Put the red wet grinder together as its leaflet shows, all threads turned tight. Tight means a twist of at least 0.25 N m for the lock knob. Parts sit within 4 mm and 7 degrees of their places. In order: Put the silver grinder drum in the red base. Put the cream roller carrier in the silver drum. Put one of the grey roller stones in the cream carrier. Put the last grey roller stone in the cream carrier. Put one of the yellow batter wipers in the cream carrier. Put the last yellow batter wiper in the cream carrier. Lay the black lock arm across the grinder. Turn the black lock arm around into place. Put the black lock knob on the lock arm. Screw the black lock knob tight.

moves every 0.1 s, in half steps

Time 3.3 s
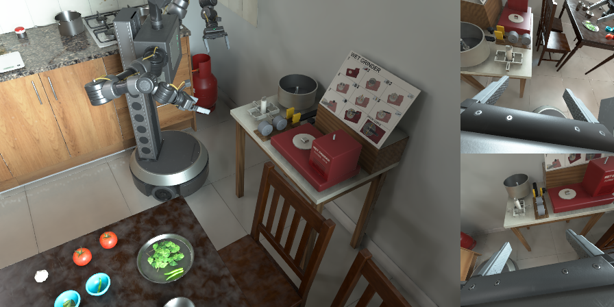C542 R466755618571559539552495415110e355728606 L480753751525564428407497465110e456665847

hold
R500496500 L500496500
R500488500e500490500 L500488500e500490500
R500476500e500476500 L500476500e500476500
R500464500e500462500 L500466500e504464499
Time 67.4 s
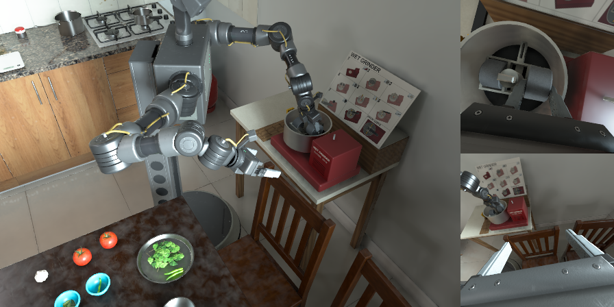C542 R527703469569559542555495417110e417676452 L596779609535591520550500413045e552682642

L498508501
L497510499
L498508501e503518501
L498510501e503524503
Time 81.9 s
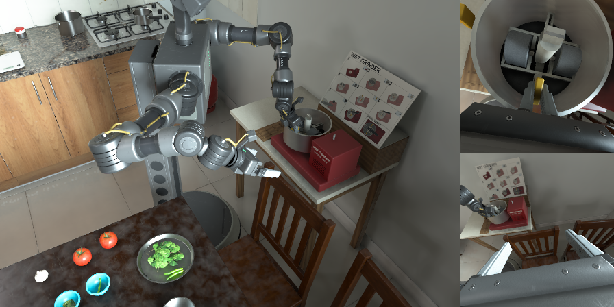C542 R527703469569559542555495417110e417676452 L576788612535592519549500413013e553683643

hold
hold
hold
L498502501500500500511
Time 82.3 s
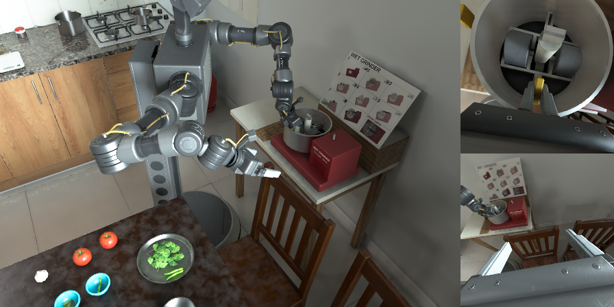C542 R527703469569559542555495417110e417677452 L576787612535592519549500413013e553683643

hold
hold
hold
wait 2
L501492502
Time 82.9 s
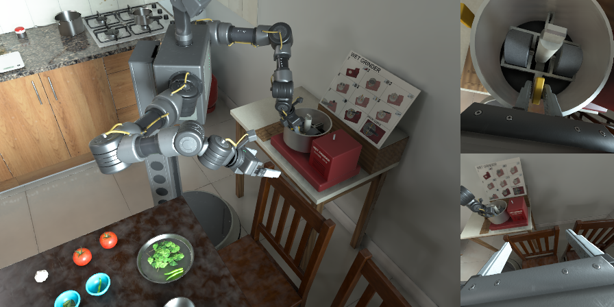C542 R527703469569559542555495417110e417677452 L575788612535592519549500413024e553683643

L501482502
L500468500
L501456502
L501448508
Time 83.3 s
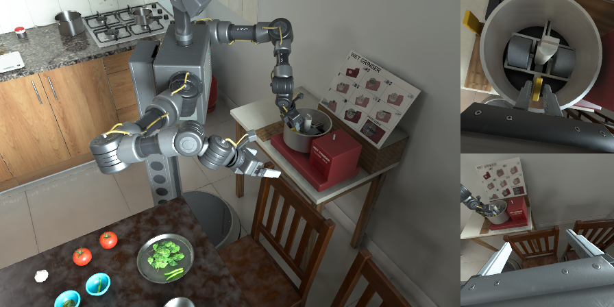C542 R527703469569559542555495417110e417677452 L576781612535592519549500413024e552679644

L501446521
L501448538499500503500
L502454557499500503503
L503466578499500503500
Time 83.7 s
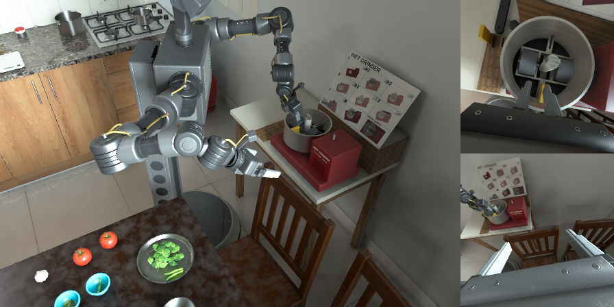C542 R527703468569559542555495417110e417677452 L576771620534592519549500413024e553670652

L503478590499500503504e502470587
L504488603500498504500e500476598
L505494611498498505500e496482610
L504498616498498505500e491490616
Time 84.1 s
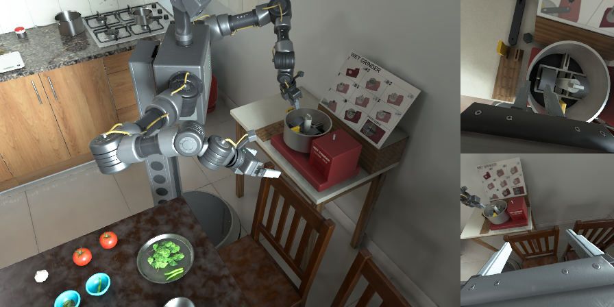C542 R527703468569559542555495417110e417677452 L576769637532593518550500413028e553666671

L504498616498500505503e484496619
L502498616e479514629
L504498616499500503500e471520630
L504504609499498503500e467518614
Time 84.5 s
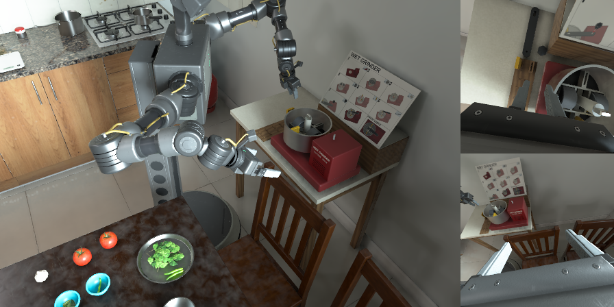C542 R527703469569559542555495417110e417677452 L577769659530594517549500413031e549667696

L506514602497498503503e463522603
L504528586e469532584
L505544571499500503500e475552571
L505562554e484566550
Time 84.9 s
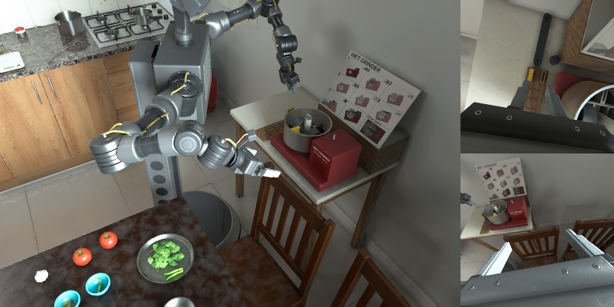C542 R527703469569559542555495417110e417677452 L578775678527595515550500413034e543673713

L505576537e494572530
L503584520
L503582509
L503572501500500500500e506560498
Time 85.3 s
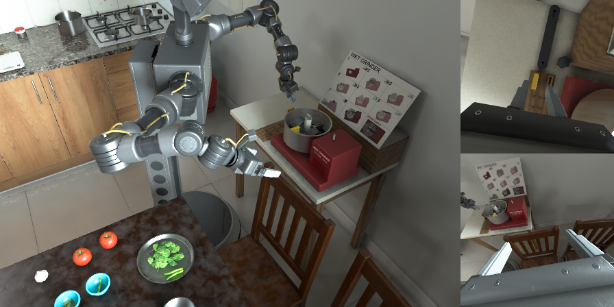C542 R527703469569559542555495417110e417676452 L579791682527595516550500413034e542686717

L502556499e499556498
L500538500e497542503
L499524503
L500510500
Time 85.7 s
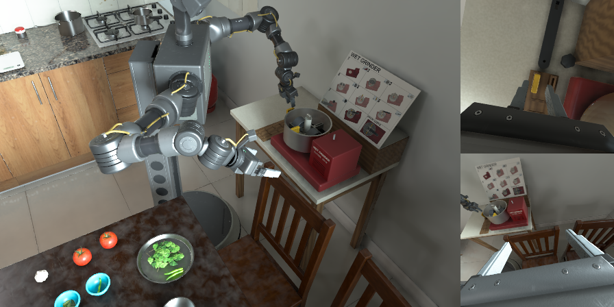C542 R527703469569559542555495417110e417677452 L579798682527595516550500414034e542695717

hold
hold
hold
hold
L501508502
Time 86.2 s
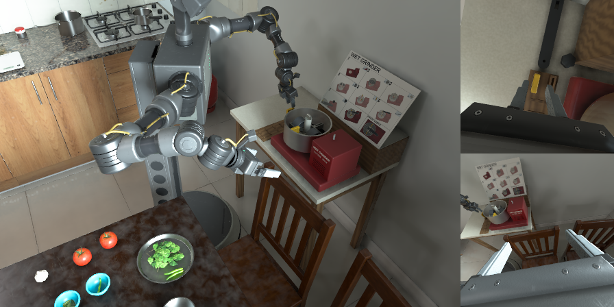C542 R527703469569559542555495417110e417677452 L579798682527595516550500413034e542695717

L503520503500500500497
L506536504
L506546504500502500500
L506546504
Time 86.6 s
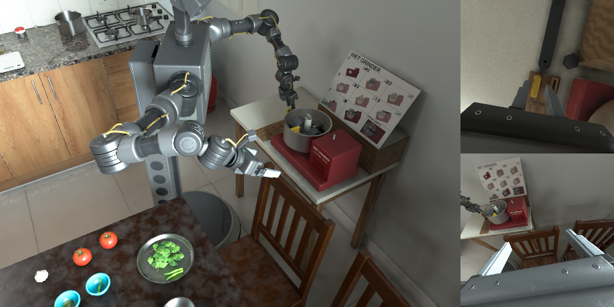C542 R527703469569559542555495417110e417677452 L580804683527595516550500413031e542699716

L504542505
L503528503
L501518502
hold
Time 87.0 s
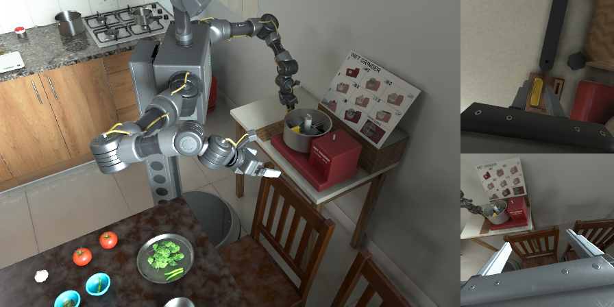C542 R527703469569559542555495417110e417677452 L581810684527595515549500413031e542704715

hold
L500500500
L500500500500500500469
hold
hold
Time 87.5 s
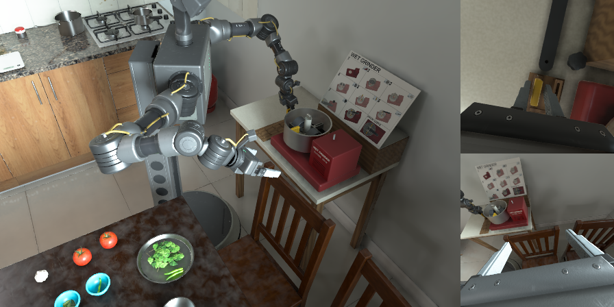C542 R527703469569559542555495417110e417677452 L581811683527595515549500413020e542704715

hold
hold
hold
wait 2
L501494502
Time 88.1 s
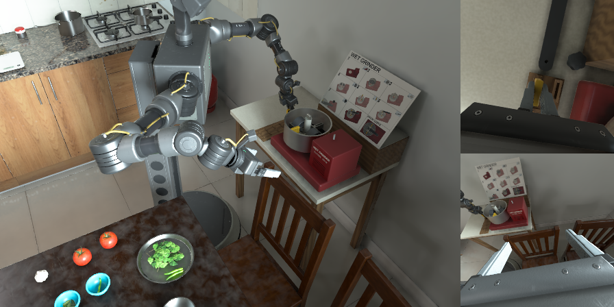C542 R527703469569559542555495417110e417677452 L581811683527595515549500413013e542704715

L500488500
L500474500
L500462500
L500444500
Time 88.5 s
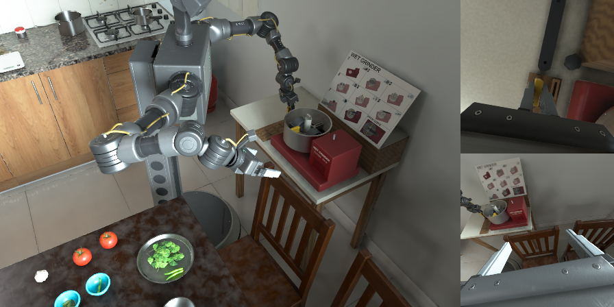C542 R527703469569559542555495417110e417677452 L581806683527595515549500413013e542701716

L500428500e498450511
L500412500e499436513
L500400500e497428510
L500392496
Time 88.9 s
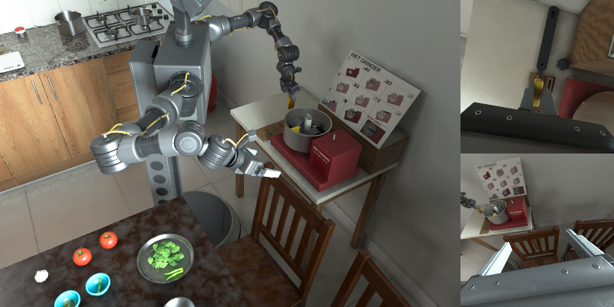C542 R527703469569559542555495417110e417677452 L581791683527595515549500413013e541690719

L505388492
L510392481
L515402471
L524418455
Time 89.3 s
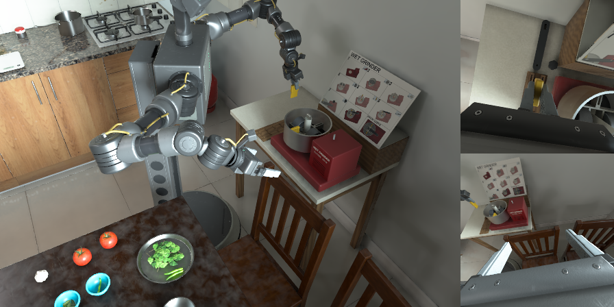C542 R527703469569559542555495417110e417677452 L583768679527595515549500413013e540677718

L531434440e524450442
L539454426e532448418
L546468415e534458407
L550484405e536478400
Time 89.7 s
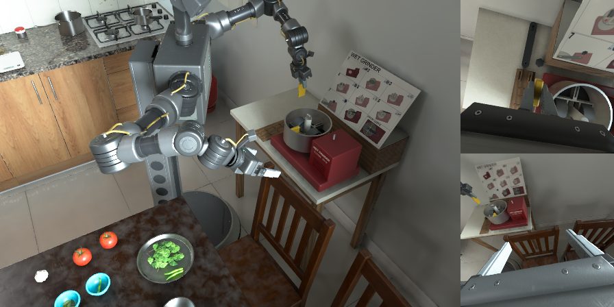C542 R527703469569559542555495417110e417677452 L590760667527595516549500413013e546668704

L554494397
L554500397
L553502400
L548508406
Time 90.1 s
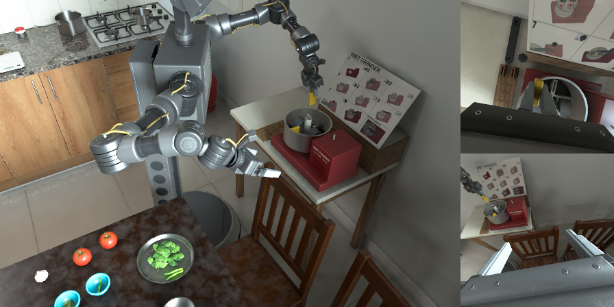C542 R527703469569559542555495417110e417677452 L601759645526595516550500413013e552669683

L544516416499502498500
L535528434
L528538449
L518546468
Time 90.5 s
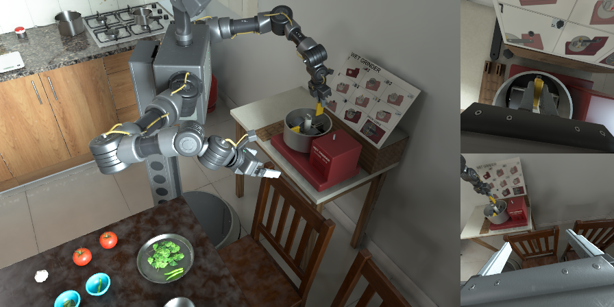C542 R527703468569559542555495417110e417677452 L607764633527595515549500413013e555675667

L512548481
L505544492
L501538497
L500526500
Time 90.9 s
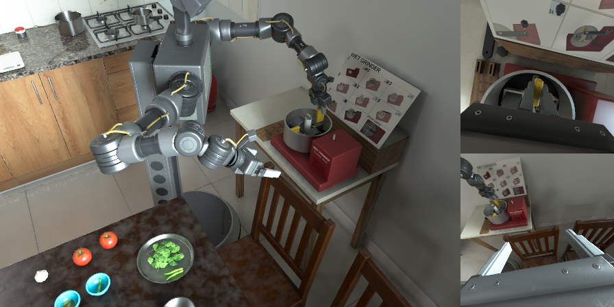C542 R527703469569559542555495417110e417677452 L609773630527595515549500413013e555681663

L498516501
L500508500
hold
hold
hold
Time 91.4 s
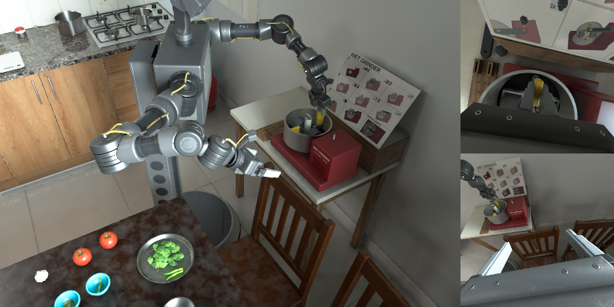C542 R527703469569559542555495417110e417677452 L609775630527595515549500413013e556683663

L499502503
L499506503
L501510502500498500500
L501512502
L501512502
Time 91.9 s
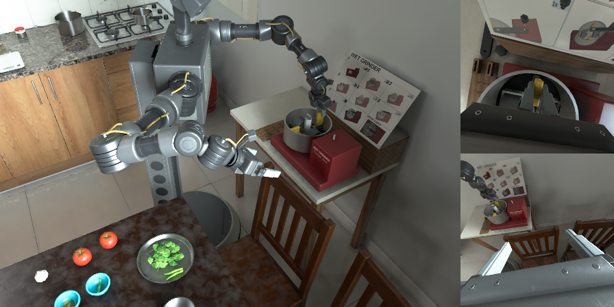C542 R527703469569559542555495417110e417677452 L609776631527595515550500413013e556684662

L501512502
L500512500
L498512501
L500512500
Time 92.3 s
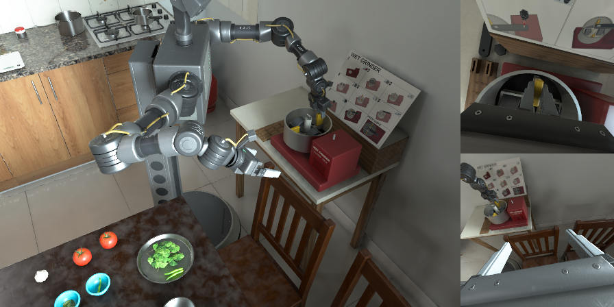C542 R527703469569559542555495417110e417677452 L609779631527595515550500413013e556686662

L500512500
L500512500
L500512500
L500512500
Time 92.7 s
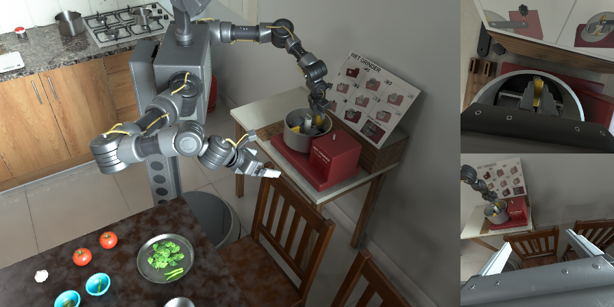C542 R527703469569559542555495417110e417677452 L609782631527595515550500413013e556688662

L498512501
L499512503
L501512502
L500512500
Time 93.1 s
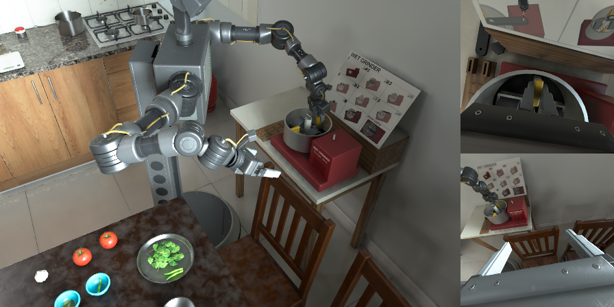C542 R527703469569559542555495417110e417677452 L609784631527595515550500413013e556689662

L500512500
L500512500
L500512500
L500510500
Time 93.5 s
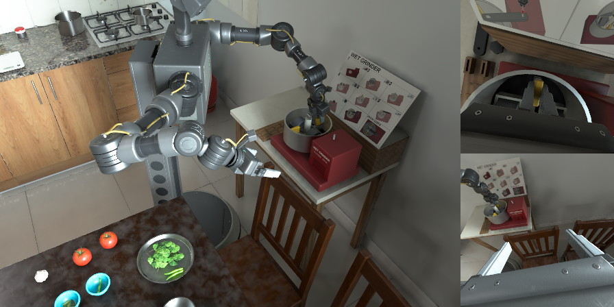C542 R527703469569559542555495417110e417677452 L609786631527595515550500413013e556691661

hold
hold
hold
L500500500500500500511
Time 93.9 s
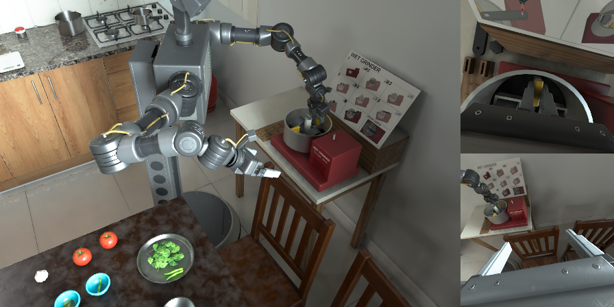C542 R527703469569559542555495417110e417677452 L609787631527595515550500413013e556692661

hold
hold
hold
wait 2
L500492500
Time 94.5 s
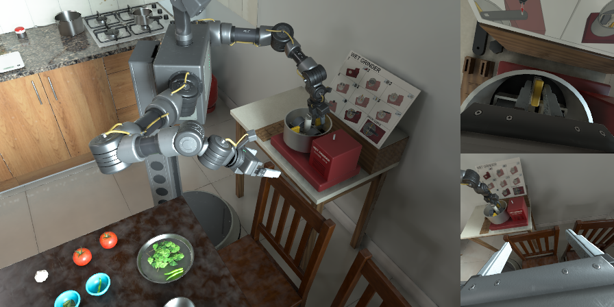C542 R527703469569559542555495417110e417677452 L609787631527595515550500413024e556692661

L500482500
L501468502
L498458505500500500503
L495450515
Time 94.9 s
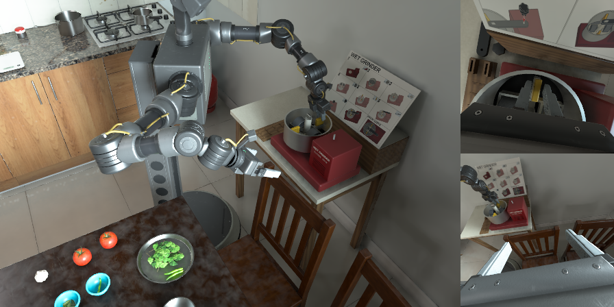C542 R527703469569559542555495417110e417677452 L609782631527595515550500413024e556688662

L491446527502500499507
L486450543501500497500
L481458558502500495507
L474470580504500494500
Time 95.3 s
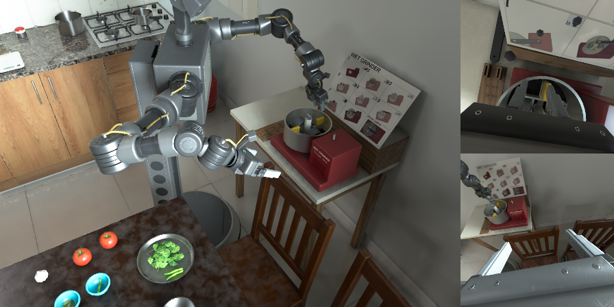C542 R527703468569559542555495417110e417677452 L606771640530594517549500413038e555680672

L468482593504500494509
L465492607504500494500
L462498612504500492507e476484603
L463502614505498492500
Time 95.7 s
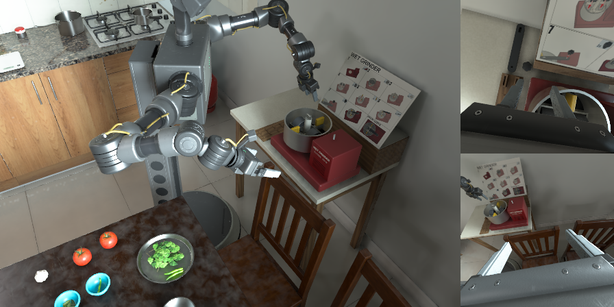C542 R527703469569559542555495417110e417677452 L599770660535592519549500413054e552676691

L466508610505498492505
L477520600504500494500
L491532591502500495503
L506550579503500497500
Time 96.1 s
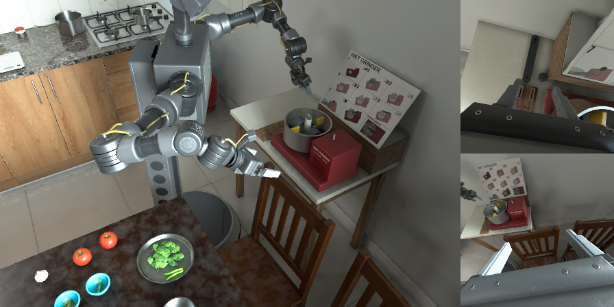C542 R527703469569559542555495417110e417677452 L595774679539590522550500413062e546678708

L520564565
L533580554e494568524
L540588545501500497500
L541590536
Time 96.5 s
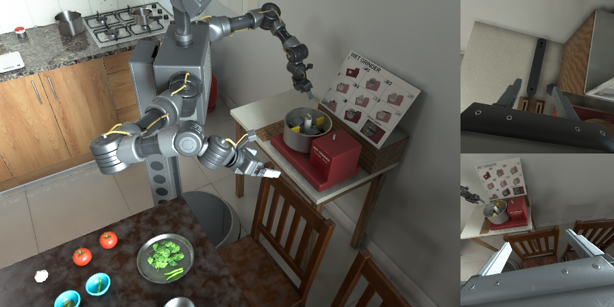C542 R527703469569559542555495417110e417677452 L600788689539589523550500413062e544689714

L538580529
L529566521
L522550513
L514534508
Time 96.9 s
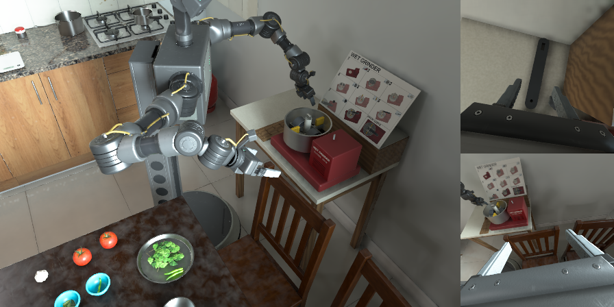C542 R527703469569559542555495417110e417677452 L606801694539589523550500413062e545699711

L508522504
L503512501
hold
hold
hold
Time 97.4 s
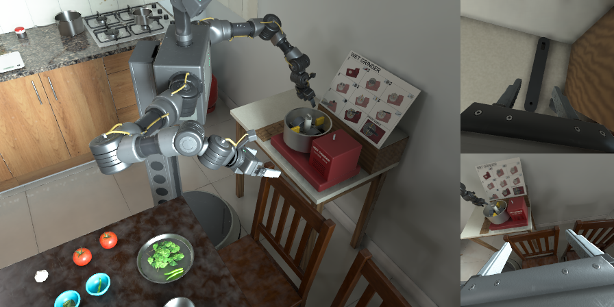C542 R527703469569559542555495417110e417677452 L607804694540589523550500413062e545702711

L503508501
L508518504
L514536508
L521546510500500500496
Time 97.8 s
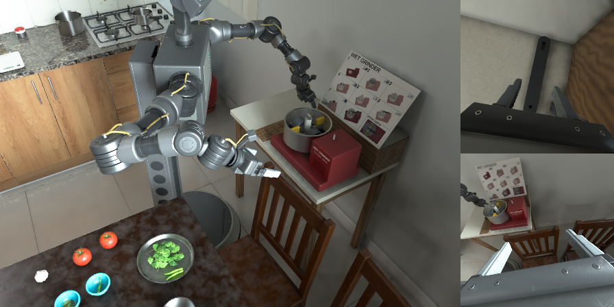C542 R527703469569559542555495417110e417677452 L609809695540589523550500413062e545704709

L524556513
L524556513500500500493
L522552513
L519544512
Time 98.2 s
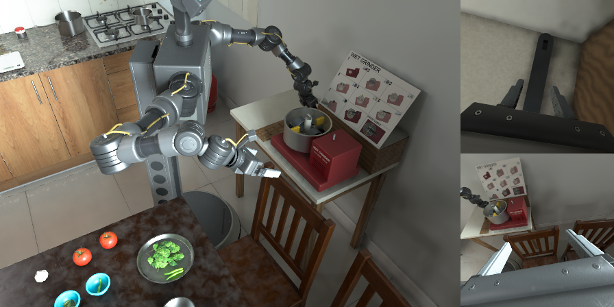C542 R527703469569559542555495417110e417677452 L614819698539589523550500413054e546713703

L519538510
L515530507
L510522505
L506514504
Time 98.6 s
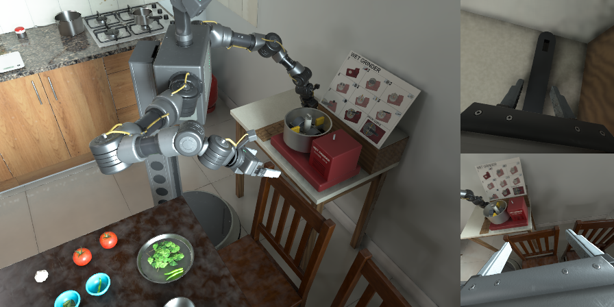C542 R527703469569559542555495417110e417677452 L616824699539589523550500413054e546720699

hold
hold
hold
L500498500500500500460
L500500500500500500460
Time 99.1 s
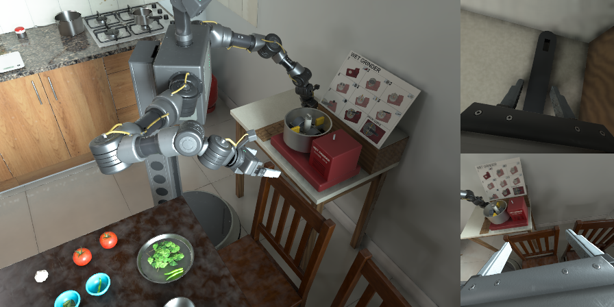C542 R527703469569559542555495417110e417677452 L616825699539589523550500413052e546721698

L500500500500500500460
L500500500500500500462
hold
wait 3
L500494500
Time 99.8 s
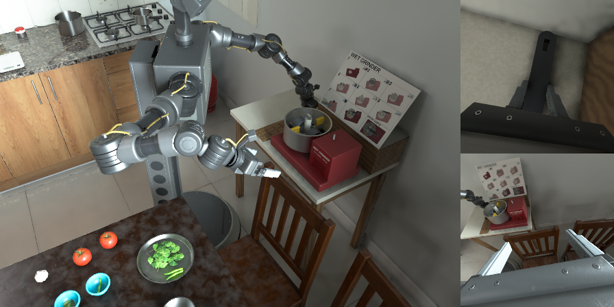C542 R527703469569559542555495417110e417677452 L616825699539589523550500413037e546721698

L500484500
L500470500
L497458499
L490442497500502500500
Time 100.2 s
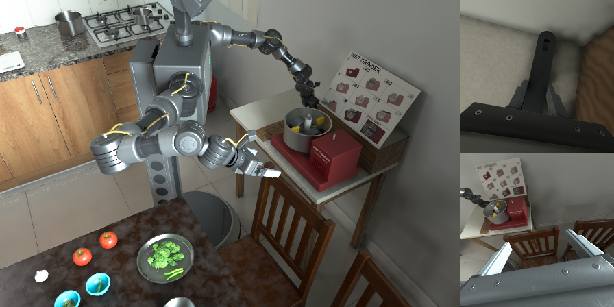C542 R527703469569559542555495417110e417677452 L616821699539589523550500413037e546717701

L483430495500504500500
L476420492500506500500
L465414487500508500500
L455408482500512500500
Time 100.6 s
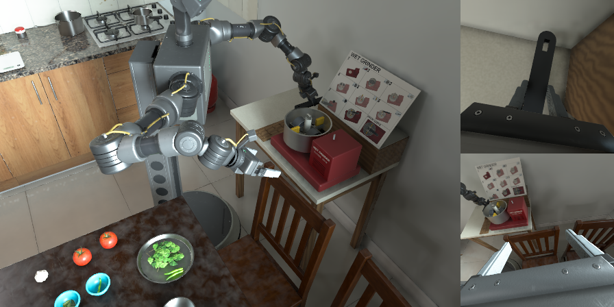C542 R527703469569559542555495417110e417677452 L611804697541589521546500411037e545704711

L446408475501516502500
L438410470501520502500e477426547
L434414465499524503500e474432546
L430418460498528501500e475436541
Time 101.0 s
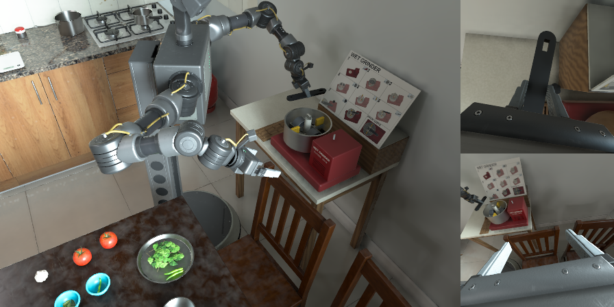C542 R527703469569559542555495417110e417677452 L599786691543589515533500405037e540690721

L430422453498530501500
L433428446500534500500
L437434440501536502500
L447440432501538502500
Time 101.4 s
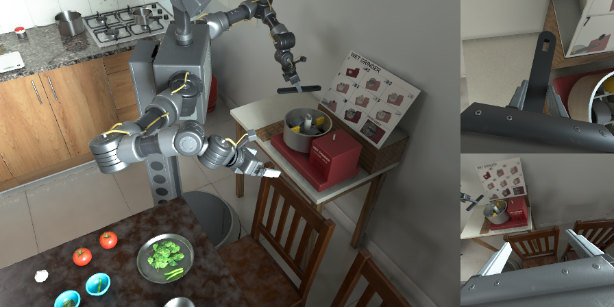C542 R527703469569559542555495417110e417677452 L588774682546589506513500401037e535680726

L459448430501538502500
L471454421500540500500
L480462418500540500500
L490468414500540500500e518474468
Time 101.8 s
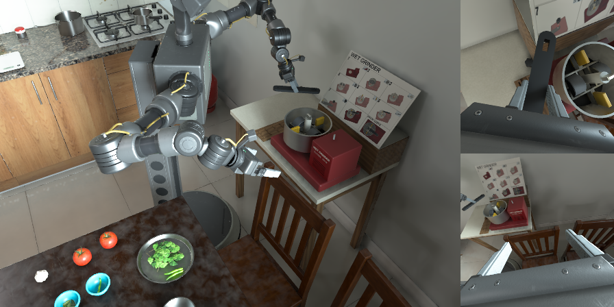C542 R527703469569559542555495417110e417677452 L581764666545589493484501401037e536675724

L497472410498542501500
L505474409498542501500
L510478407498542501500
L519484406500540500500
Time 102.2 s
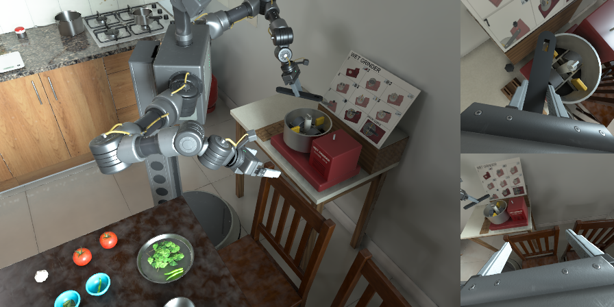C542 R527703469569559542555495417110e417677452 L582760648541589481457500410037e540672717

L526488403500540500500
L536490400500540500500e533498434
L540494400500542500500e533502433
L544496399500542500500e533506426
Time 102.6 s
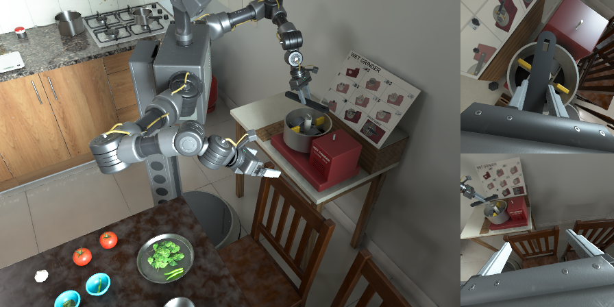C542 R527703469569559542555495417110e417677452 L588758631535589472437500422037e547672704

L544500401497540499500e530510425
L546502404497536499500
L542506412499532498500
L536510425500526500500
